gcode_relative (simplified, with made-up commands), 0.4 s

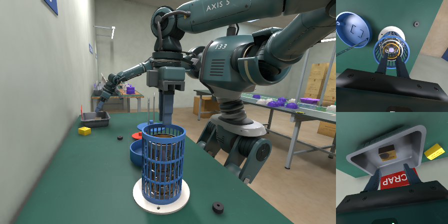R 607 -409 90, 50 0 -87, 3 100 2, 62. L 419 264 211, 0 0 -100, 5 100 0, 23. Base. Camera 552 623 320, -35 -91 -24, -94 35 4

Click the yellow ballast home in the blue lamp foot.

T1 G91 G1 X13.2 Y35.9 Z21.7 A10.7 B3.3 C-10.4 S62.2
